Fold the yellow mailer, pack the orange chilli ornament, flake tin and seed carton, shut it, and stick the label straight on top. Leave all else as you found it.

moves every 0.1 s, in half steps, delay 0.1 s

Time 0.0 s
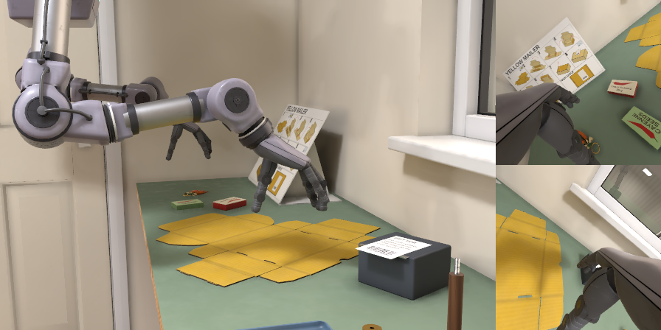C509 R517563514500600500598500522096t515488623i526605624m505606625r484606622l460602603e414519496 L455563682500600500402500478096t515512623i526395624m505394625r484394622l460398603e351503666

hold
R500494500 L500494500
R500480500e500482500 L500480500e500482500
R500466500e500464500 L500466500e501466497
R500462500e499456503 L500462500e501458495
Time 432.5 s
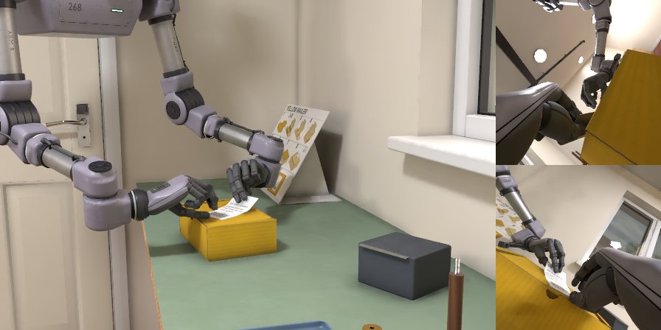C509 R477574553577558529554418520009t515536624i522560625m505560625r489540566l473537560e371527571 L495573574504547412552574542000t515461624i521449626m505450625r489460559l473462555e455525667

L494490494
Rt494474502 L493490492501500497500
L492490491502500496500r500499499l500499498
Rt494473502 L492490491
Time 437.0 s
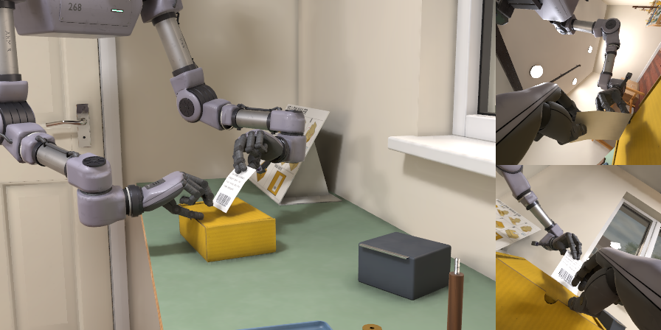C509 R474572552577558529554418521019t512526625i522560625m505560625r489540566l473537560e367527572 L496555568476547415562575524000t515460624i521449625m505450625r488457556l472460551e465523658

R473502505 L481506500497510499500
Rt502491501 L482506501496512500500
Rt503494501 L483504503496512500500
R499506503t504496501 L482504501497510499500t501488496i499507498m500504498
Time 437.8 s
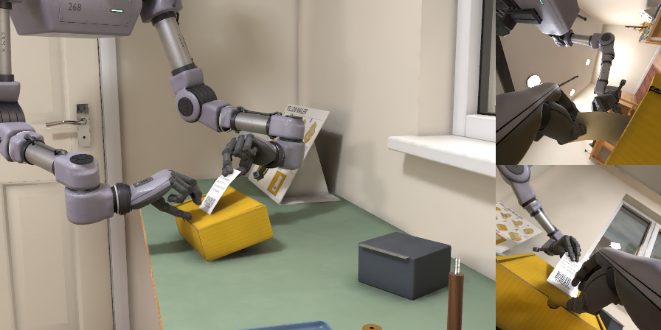C509 R469571553576558529554418521021t514524626i522560625m505560625r489540566l473537560e362527573 L489556568465543417565575511000t515461624i521449626m505450625r488457556l472460551e465523653

Rt501502500
Rt500502500
Rt500506498
Rt499507498
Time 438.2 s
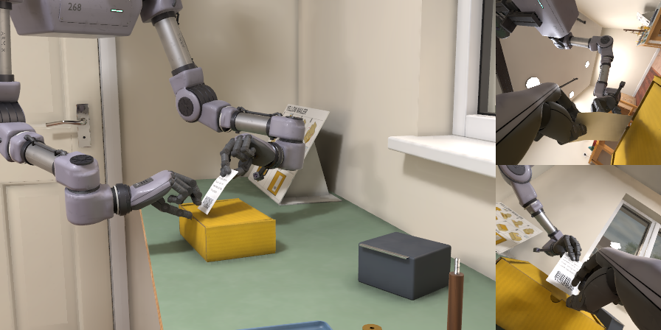C509 R469571553576558529554418521018t516527626i522560625m505560625r489540566l473537560e362527573 L488557568463543417565575510000t515461624i521450626m505450625r488457556l472460551e465523652

L502500499
R501498497 L504500500
hold
R502500499
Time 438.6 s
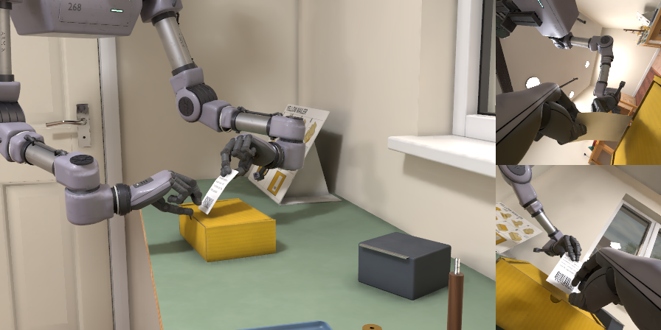C509 R469571553576558529554418521011t515533625i522560625m505560625r489540566l473537560e362527573 L488556568463543417565575510000t515461624i521450626m505450625r488457556l472460551e465522652

hold
hold
L499506498
L499512498
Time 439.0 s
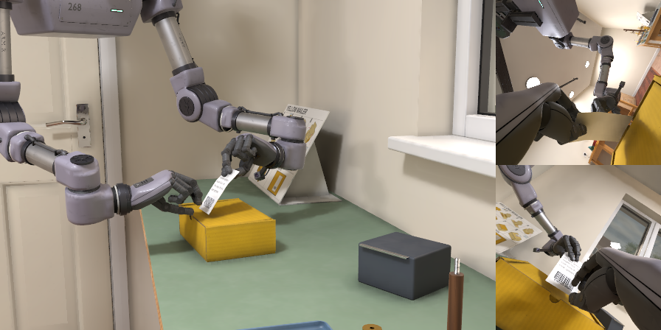C509 R469571553576558529554418521011t515534624i522560625m505560625r489540566l473537560e362527573 L489557568464543417566575510000t515461624i521450626m505450625r488457556l472460551e466522652

L500514500
L501514502
L504516502
L505516501
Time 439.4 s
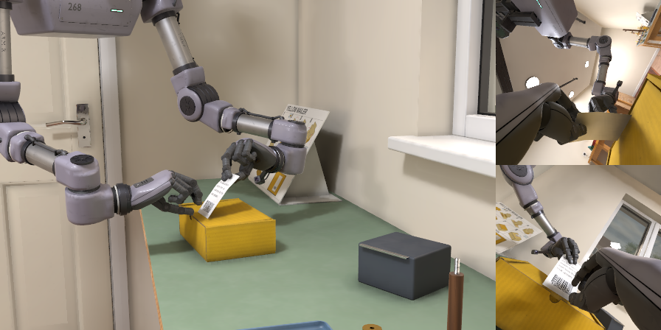C509 R469571553576558529554418521011t515534624i522560625m505560625r489540566l473537560e362527573 L489559568463543417565575510000t515461624i521450626m505450625r488457556l472460551e466522651

L508516502
L508516502
L507516503
L507516503
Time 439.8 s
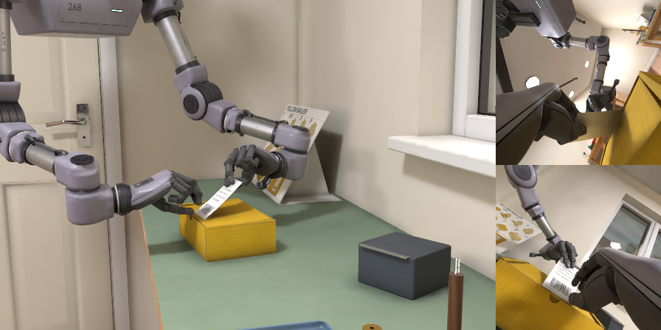C509 R469571553576558529554418521011t515534624i522560625m505560625r489540566l473537560e362527573 L490563568463543417565575510000t515461624i521450626m505450625r488457556l472460551e469521649

L507518503
L507518503
L508516502
L508516502
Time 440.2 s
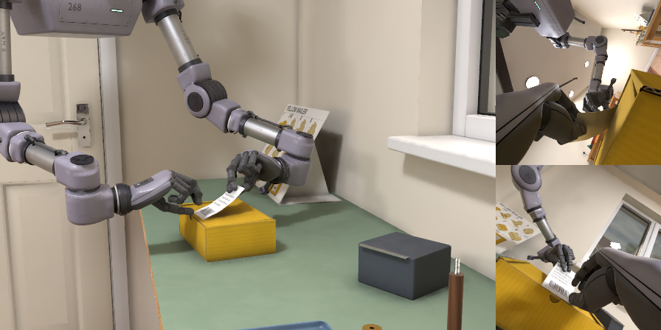C509 R469571553576558529554418521011t515534624i522560625m505560625r489540566l473537560e362527573 L491566569463543417565575510000t515461624i521450626m505450625r488457556l472460551e472519647

L508516502
L505516501
L505518501m500503499
L507516503
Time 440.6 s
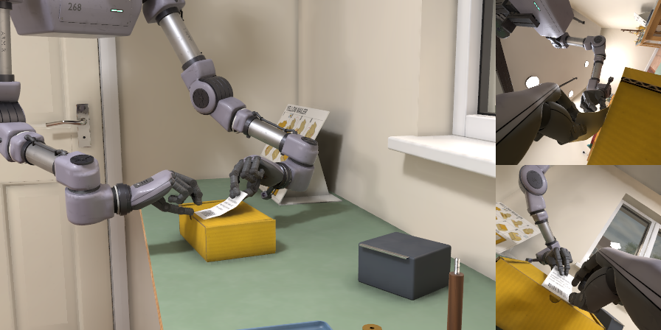C509 R469571553576558529554418521011t515534624i522560625m505560625r489540566l473537560e362527573 L493570569464542417565575510000t515461624i521450626m505450625r488457556l472460551e476517644

L505508501
hold
hold
R522500505 L503502501
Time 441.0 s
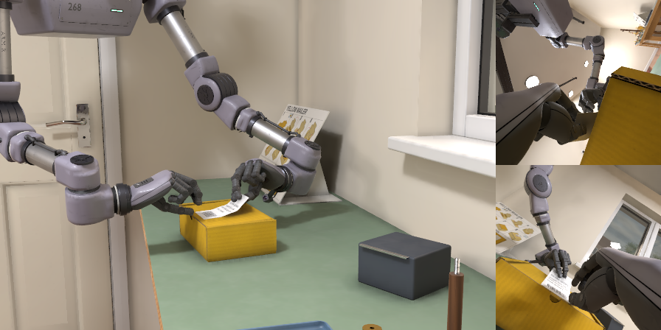C509 R469571553576558529554418521011t515534624i522560625m505560625r489540566l473537560e362527573 L494571570464543417565575510000t515461624i521450626m505450625r488457556l472460551e479515641

R543500514 L504502502
R557500517 L509500504
R554500516 L508500505
R548504513
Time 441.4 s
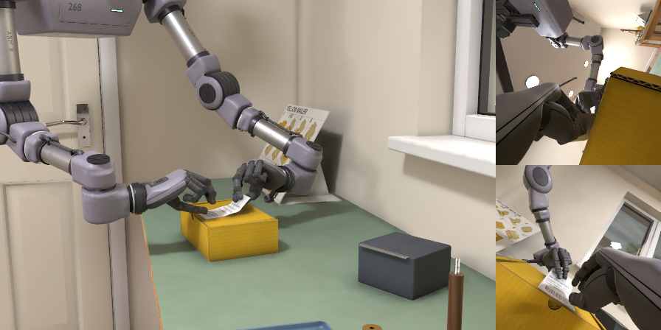C509 R478572556576558529554418521011t515534624i522560625m505560625r489540566l473537560e369527574 L495572570464543417565575510000t515461624i521450626m505450626r488457556l472460551e480514640

R539506511
R526510508 L500502500
R515514505
R509518504
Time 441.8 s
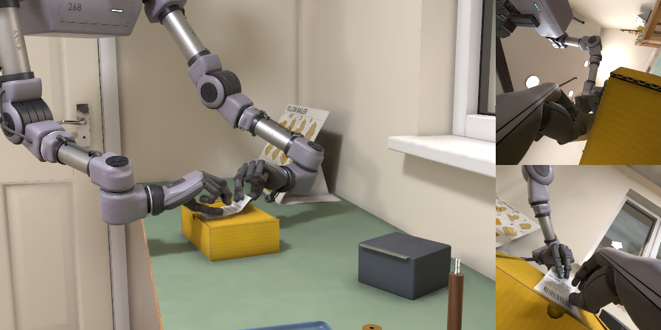C509 R485573558576558529554418521010t515534624i522560625m505560625r489540566l473537560e377527575 L495572570464543417565575510000t515461624i521450626m505450626r488457556l472460551e481513640

R507518503
R504514502
R500506504t499492502
R498498508t499489503
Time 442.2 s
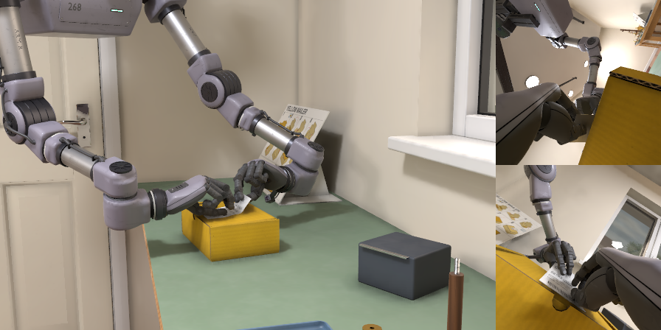C509 R486575558577558529554418521002t516542622i522560625m505560625r489540566l473537560e379527573 L495572570464543417566575510000t515461624i521450626m505449626r488457556l472460551e482513639

R495490515t499488503
R491490524t499488503
R486494534t500489503
R483498541t500491502 Lt503487495i500505498m500505497
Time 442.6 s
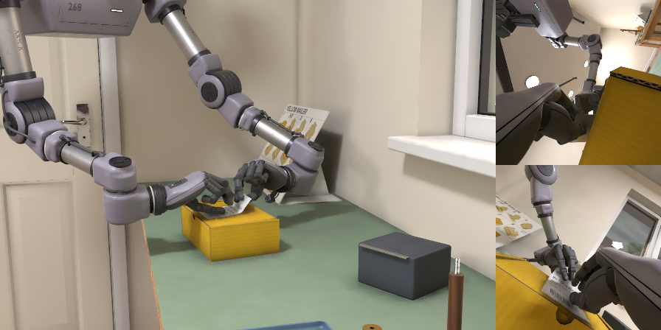C509 R485573561576558529554418521010t514534624i522560625m505560625r489540566l473537560e377527577 L495572570464543417566575510000t515461624i521450626m505449626r488457556l472460551e482513640

R481502542
R484508535
R489512528
R493518519t501493501
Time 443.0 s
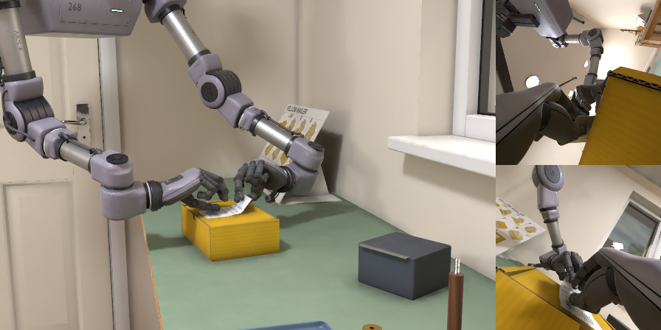C509 R482573568577558528554418521010t514534624i522560625m505560625r489540566l473537560e374526584 L495572570464543417566575510000t515461624i521450625m505450625r488457556l472460551e482513639

R494520513
R495516508
Rt502487503
R500504500t502486504
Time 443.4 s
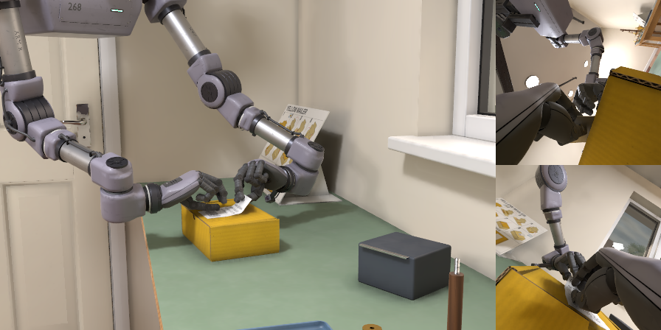C509 R482574570577557528553418521005t514539622i522560625m505560625r489540566l473537560e374526585 L495572570464543417566575510000t515461624i521451625m505450625r488457556l472460551e482513640

R503496493t502484504
R510494485t502484504
R513498478t500485503
R513504478
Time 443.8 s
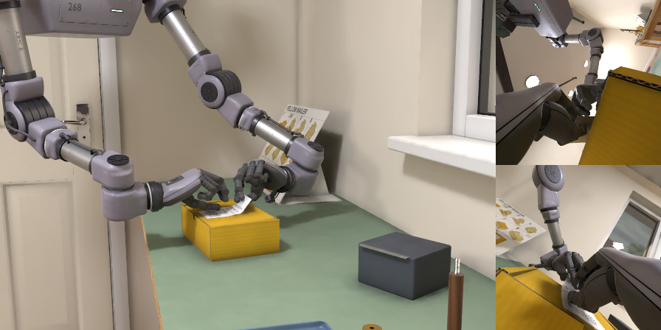C509 R483573568576558529554418521010t519535624i522560625m505560625r489540566l473537560e375526584 L495572570464543417566575510000t515462624i521451625m505450625r488457556l472460551e482513639

R509512483t497487502
R505518490
R505520492t496486503
Rt495484503 Lt502486495i500502499m500503498
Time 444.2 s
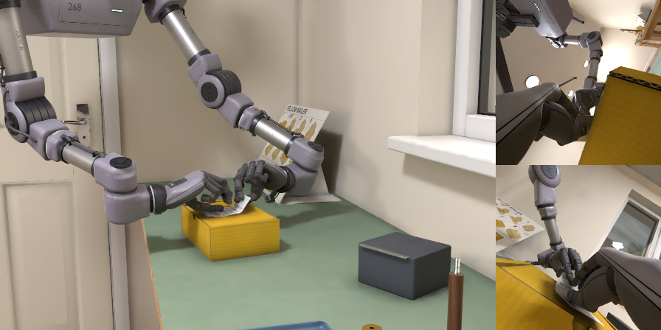C509 R485574565577557529554418520007t521538623i522560625m505560625r489540566l473537560e377526580 L495572570464543417566575510000t515462624i521451625m505450625r488457556l472460551e482513639

R500514500t494481504
Rt492478504
Rt491477503
Rt491476503 L500498500t502489497m500503499
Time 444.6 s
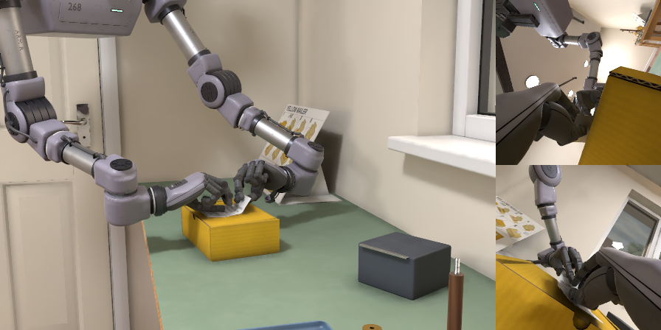C509 R485575565577557529554418520004t519541623i522560625m505560625r489540566l473537560e377526579 L495572570464543417566575510000t515462624i521451625m505450625r488457556l472460551e482513639

Rt491475503 L500498500500498500500t501496499i500501500m500501500
Rt491473503 L497496499502496499500t500501500i500499500m500499500
Rt491472503 L497494499502496499500
Rt492471503 L497494499502496499500i500498501m500499500
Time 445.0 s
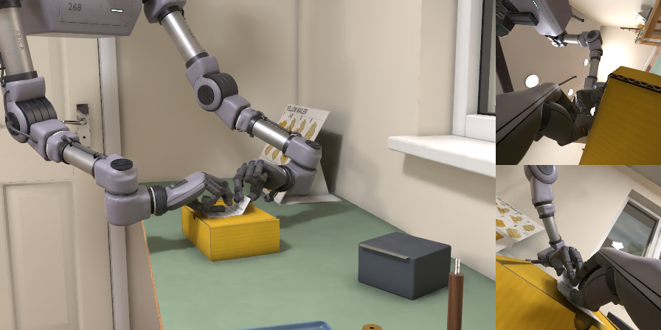C509 R485574565577557529553418520005t516540623i522560625m505560625r489540566l473537560e377526580 L495571570465544417566574512000t515465625i521452625m505449625r488457556l472460551e479515642

Rt492470503 L499494498502496499500t500499499m500498500
Rt492470503 L496494498502496499500t500501499i501494502m500496500
Rt492469503 L498494497502496499500t499504499i501489502m500492500r500501503l500501502
Rt492468502 L499496498502496499500t499499499i501493501m500498500r500502504l500501504
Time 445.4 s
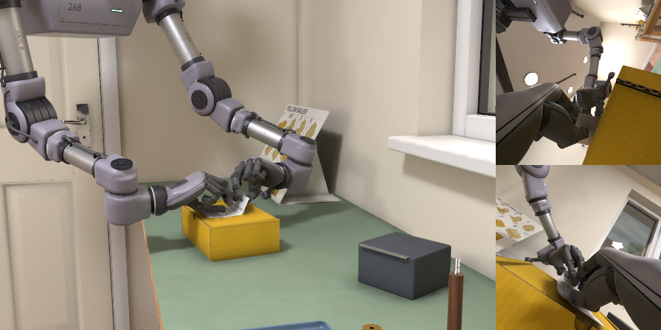C509 R485574565577557529553418520006t515539623i522560625m505560625r489540566l473537560e377526580 L494571570468545417566574515005t516468625i521449626m505447625r488457556l472460551e475518646

Rt492467502 L503498501503494501500t498501499i501491501m500496500r500501505l500501504
Rt492467502 L508498502504494502500t498503499i501491500m500495500r500501505l500501504
Rt492467502 L511498503502494503500t498508499i501489500m500491500r500501505l500501504
Rt492466502 L511498503502494503500i501490499r500501504
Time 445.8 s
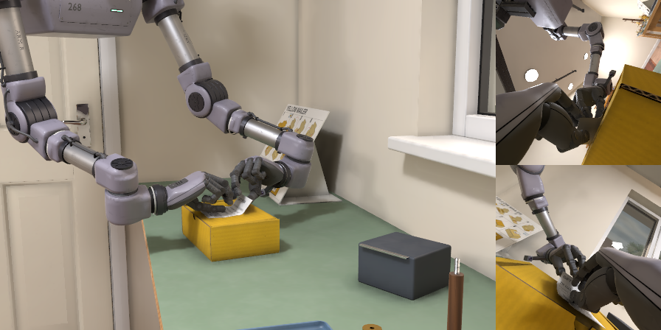C509 R485574565577557529553418520007t515538623i522560625m505560625r489540566l473537560e377526580 L495570570470547417565574519017t516473625i521441627m505440625r489459562l473461556e472519648

L509498504t497505498i501494498l500501502
Rt492466502 Lt496502499m500498500l500501501
Rt492465502 Li500500499r500500501
Lt495500500l500500501
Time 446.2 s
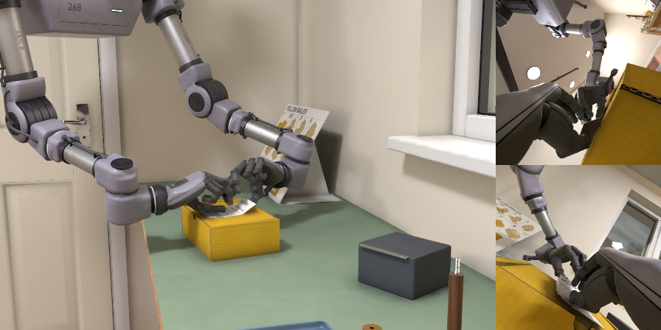C509 R485574565577557529553418520007t516537623i522560625m505560625r489540566l473537560e377526580 L495570570471547417563575521029t517478623i522434625m505435625r489460565l473463559e473519649

Rt492465502
Lt495499500
hold
Rt492465502 Lt496499500
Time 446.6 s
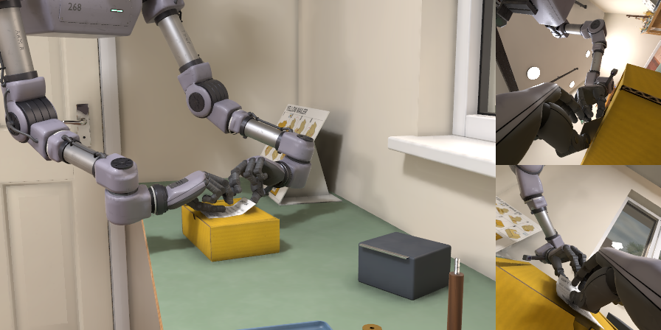C509 R485574565577557529553418520008t515537623i522560625m505560625r489540566l473537560e377526580 L496570570471547417563575521027t515477624i522434625m505434625r489460566l473462560e473519649

hold
Rt492464502 L505498501499498498500
L508496502499496498500t497500500
Rt492465501 L511496503500494500500t500500501
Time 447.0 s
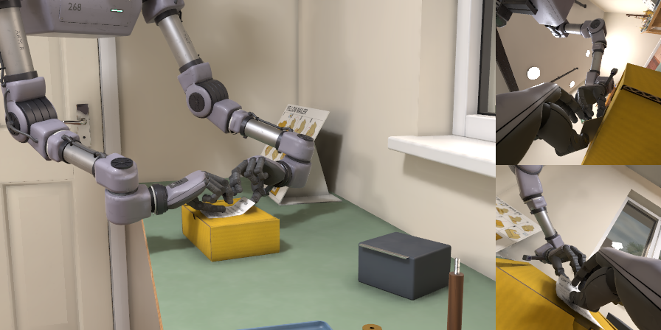C509 R485574565577557529553418520008t516537624i522560625m505560625r489540566l473537560e377526580 L497570570473547416563574521026t512476624i522434625m505434625r489460566l473462560e473519649

Rt492464500 L509498504500492500500t503499500
Rt492465500 L507500503500494500500t503498500
Rt492467501 Lt502497500
Rt492468502 L499500498t501497500
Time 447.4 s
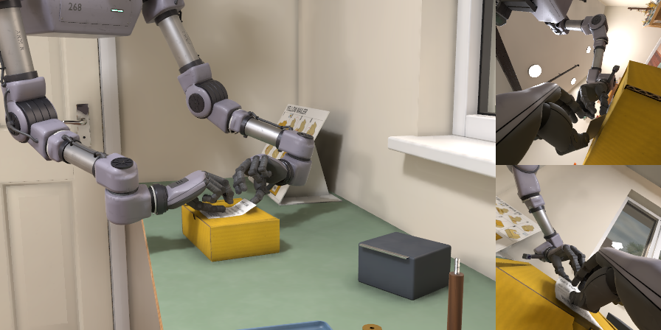C509 R485574565577557529553418520008t516536624i522560625m505560625r489540566l473537560e377526580 L499570571476547415562574524025t515475624i522434625m505434625r489460566l473462560e472520652

Rt492468502
Rt492468502 Lt500499500
hold
hold
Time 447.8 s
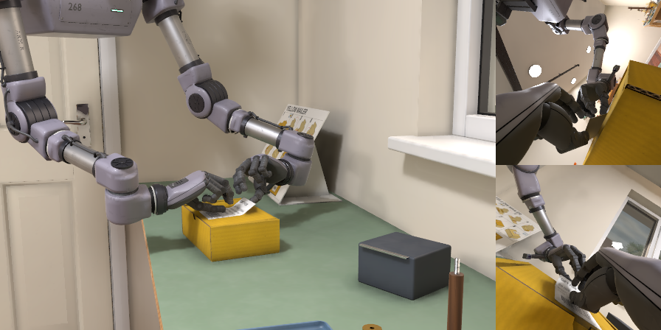C509 R485574565577557529553418520008t516537624i522560625m505560625r489540566l473537560e377526580 L499570571476547415562574524023t515472624i522434625m505434625r489460566l473462560e472520652

L497500499
hold
L497500499
hold
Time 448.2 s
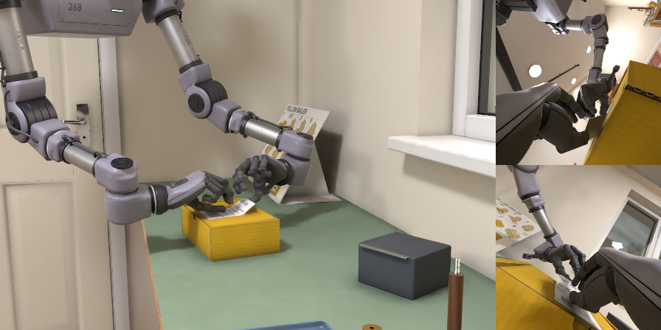C509 R485574565577557529553418520008t516537624i522560625m505560625r489540566l473537560e377526580 L499569571476547415562574524023t515472624i522434625m505434625r489460566l473462560e472520652

hold
L505498504500496500500
L512496509500492500500
L518494515500490500500
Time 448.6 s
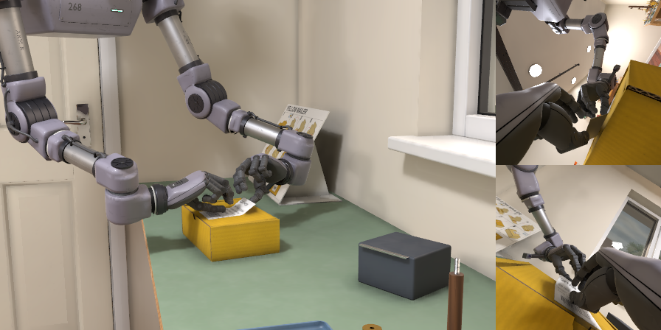C509 R485574565577557529553418520008t516537624i522560625m505560625r489540566l473537560e377526580 L499569571478547415562574525023t515472624i522434625m505434625r489460566l473462560e472520652

L519492516500490500500
L519488524500488500500
L516484530500486500500
L515480540500484500500
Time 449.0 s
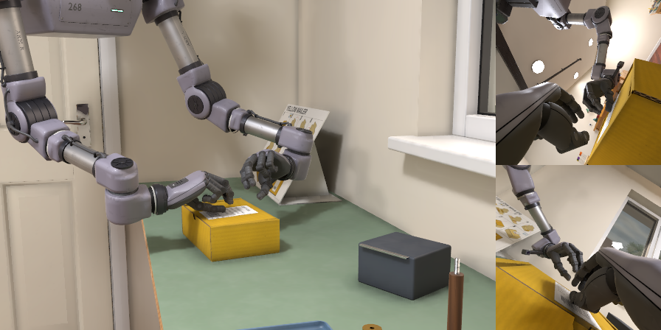C509 R485574565577557529553418520008t516537624i522560625m505560625r489540566l473537560e377526580 L504567575485547413560574530023t515472624i522434625m505434625r489460566l473462560e471521658

L513478546498484501500
L516476549498482501500
L514478543500484500500
L508484528500490500500
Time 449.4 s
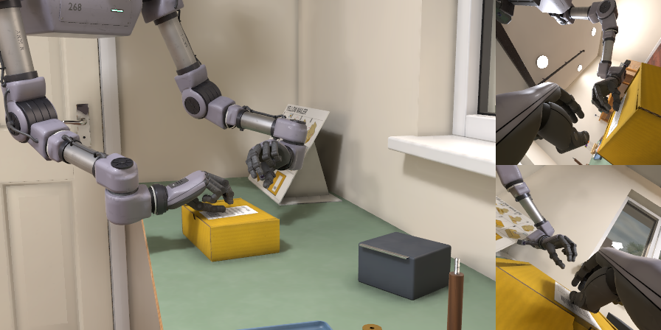C509 R485574565577557529553418520008t515537624i522560625m505560625r489540566l473537560e377526580 L508562585495548412556574537023t515472624i522434625m505434625r489460566l473462560e467521672

hold
hold
hold
R507516500498490501500
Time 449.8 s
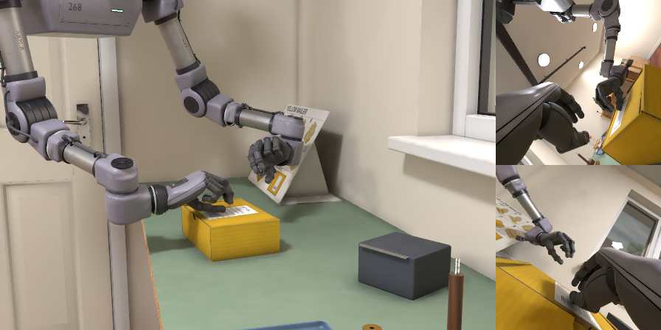C509 R485574565577557529553418520008t516537624i522560625m505560625r489540566l473537560e377526580 L508561587498548412555574539023t515472624i522434625m505434625r489460566l473462560e466520678

R519516505498482501500
R532516506498478501500
R535514512498478501500
R533514513498478501500
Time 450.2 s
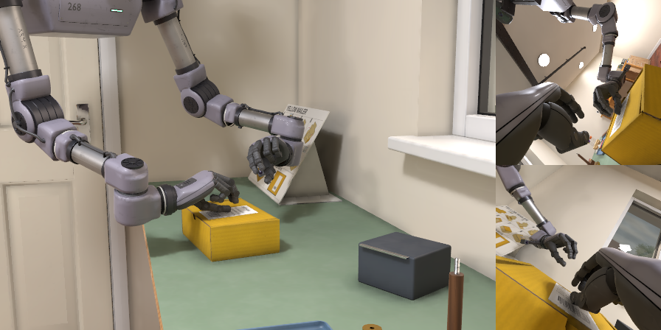C509 R489574566573557538551418526008t514536624i522560625m505560625r489540566l473537560e383526576 L508561587498547412555574538023t515472624i522434625m505434625r489460566l473462560e466520678

R533516515498478501500t495469502
R533516515500478500500t496469502
R533516515500478500500
R529516517500478500500t497469502
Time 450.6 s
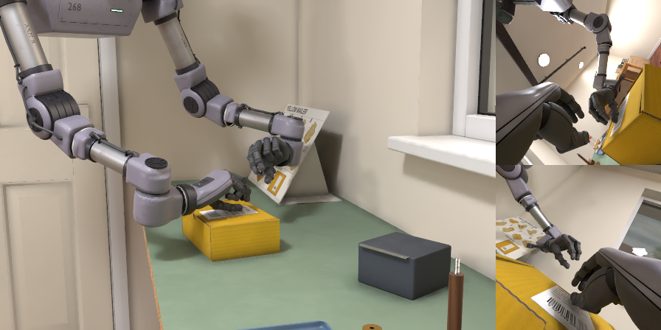C509 R495573567566558548546418534009t513536624i522560625m505560625r489540566l473537560e394523568 L508561587498547412555574538023t515472624i522434625m505434625r489460566l473462560e466520678

R526516519500478500500
R513516525500480500500t497469502
R498516532501484502500
R486518539501484502500t497469502
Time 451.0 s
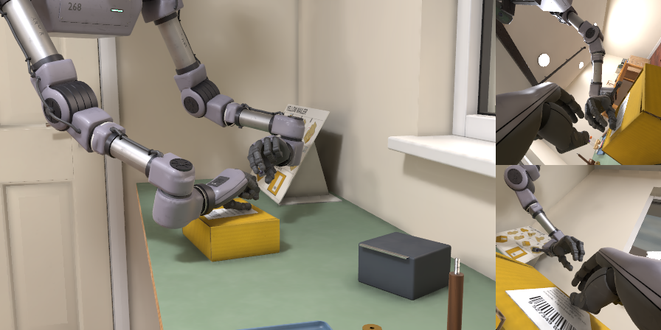C509 R499573570559558557540418541010t513535624i522560625m505560625r489540566l473537560e406518560 L509561586498547412555574538023t515472624i522434625m505434625r489460566l473462560e466520678

R483518541501486502500t500470502
R485518533501490502500t500471502
Rt501471502
Rt503472502
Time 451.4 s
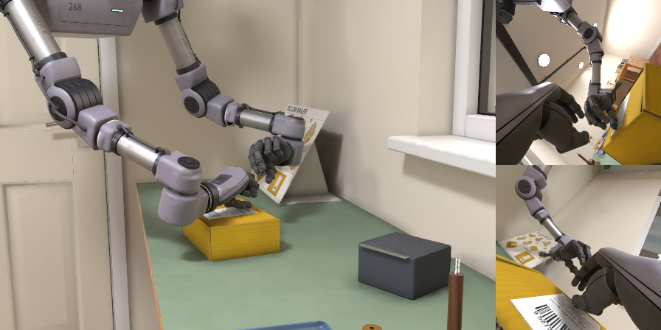C509 R499573574554558561537419545011t508534623i522560625m505560625r489540566l473537560e408517561 L509561587498547412555574538023t515472624i522434625m505434625r489460566l473462560e466520678

Rt504472503
R485520514t506473503
R476520510504504502500t507473503
R462520507504508502500t508473503
R453520503502512503500t509474503
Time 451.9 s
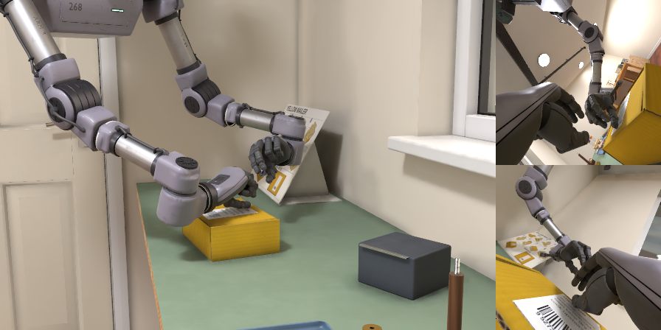C509 R498573574556557560537418544011t509533624i522560625m505560625r489540566l473537560e407518561 L509561587498547412555574538023t515472624i522434625m505434625r489460566l473462560e466520678

R449520496502512503500t510474503
R448520492502512503500t510474503
R450520491500510504500
R450518491500510504500
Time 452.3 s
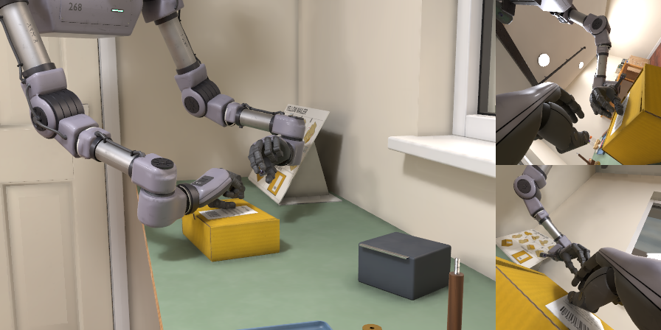C509 R490573573560557556541418540009t519535624i522560625m505560625r489540566l473537560e396523567 L509561587497547412555574538023t515472624i522434625m505434625r489460566l473462560e466520678

R452518489501510502500t504472502
R451518488501512502500t499473502
R452518487499510503500t497473502
R452516489499510503500t495472502
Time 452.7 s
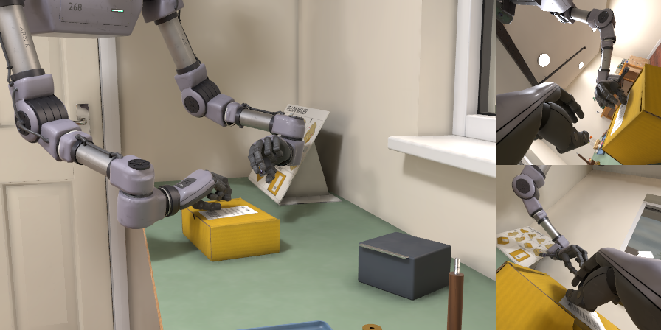C509 R483574570564557551544418536009t523535624i522560625m505560625r489540566l473537560e386525571 L509561587497547412555574538023t515472624i522434625m505434625r489460566l473462560e466520678

R457514486498510501500t495472502
R467514480498510501500t495472502
R482516474498508501500t497472502
R496514467498506501500t496472503
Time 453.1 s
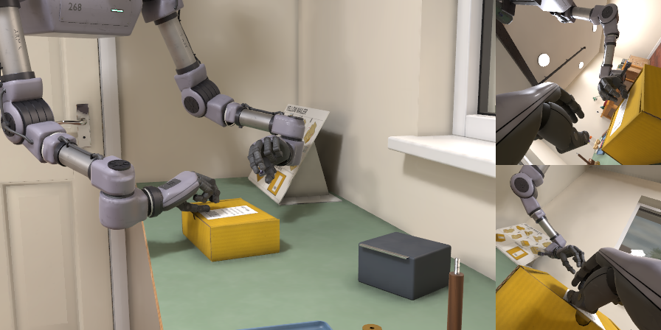C509 R477574567568557547547418532009t521536623i522560625m505560625r489540566l473537560e378527573 L508561587497547412555574538023t515472624i522434625m505434625r489460566l473462560e466520678

R503514463497504502500t492471503
R508512460497506502500t489471503
R510512462498506501500t488471503
R512514465498506501500t488471502
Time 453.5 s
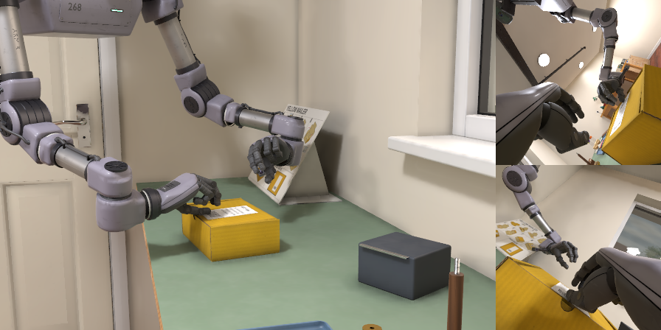C509 R479574560569557544548418530009t521535624i522560625m505560625r489540566l473537560e378527569 L508561587497547412555574538023t515472624i522434625m505434625r489460566l473462560e466520678

R514514468t488471502
R521514485t490470502
R528512500t489470502
R534512510497498499500t488470501
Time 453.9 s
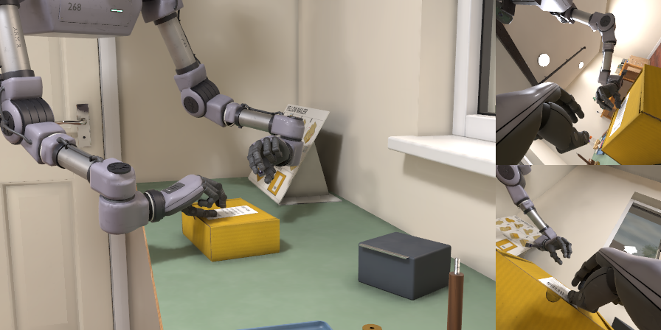C509 R482574556570557543549418530009t518536624i522560625m505560625r489540566l473537560e381526564 L508561587497547412555574538023t515472624i522434625m505434625r489460566l473462560e466520678

R540514516497496499500t487471501
R539514518
R537514519498498501500
R536516520500498500500t494472502
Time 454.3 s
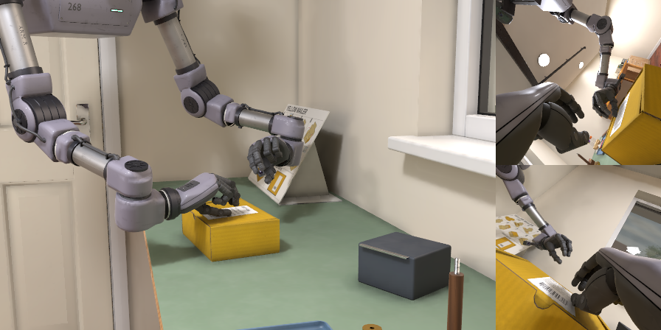C509 R489573558569558544548418531010t511534624i522560625m505560625r489540566l473537560e388525564 L508561587498547412555574538023t515472624i522434625m505434625r489460566l473462560e466520678

R537516519500496500500t494473502
R538516521t495473502
R537516522500496500500t496473502
R535516523
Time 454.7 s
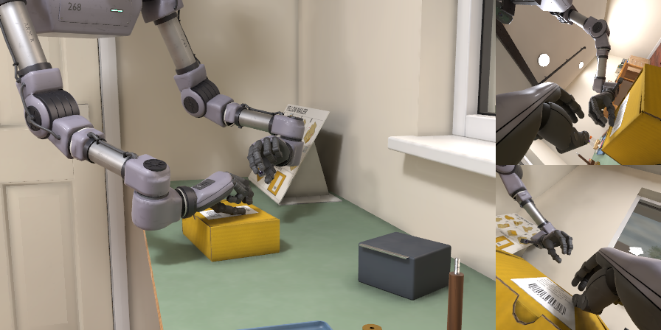C509 R497573560568558545548418533010t509535623i522560625m505560625r489540566l473537560e395523563 L508561587498547412555574538023t515472624i522434625m505434625r489460566l473462560e466520678

R532514523501496502500t498473502
R519508516t500473502
R506500510t501473502
R495492508t502475502
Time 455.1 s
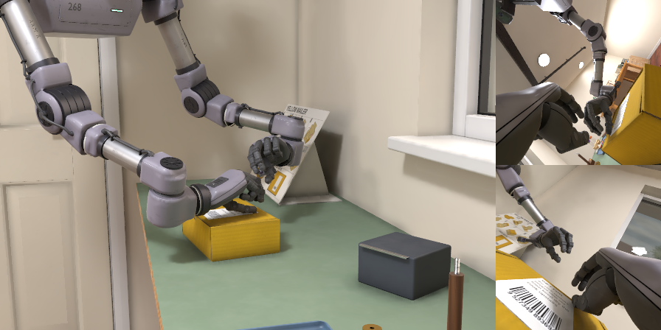C509 R502572562567558546547419534013t509532624i522560625m505560625r489540566l473537560e402520561 L508561587498547412555574538023t515472624i522434625m505434625r489460566l473462560e466520678

R491490505t504479502
R490496503t505482502
Rt506486501
Rt505489501
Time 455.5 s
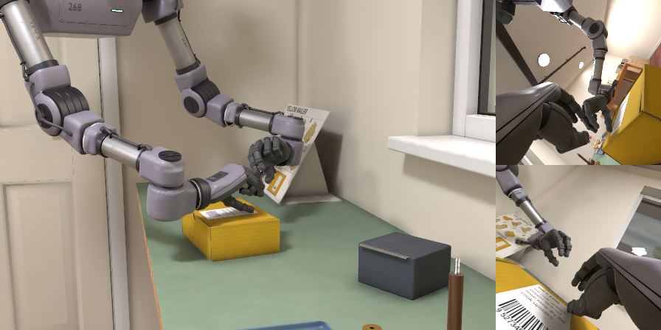C509 R502570563567558547547418534024t512521626i522560625m505560625r489540566l473537560e400521564 L508561587497547412555574538023t515472624i522434625m505434625r489460566l473462560e466520678

Rt504491501
R494508501t503494501 L498502501
R496510498t503498501
R499512491t503502500
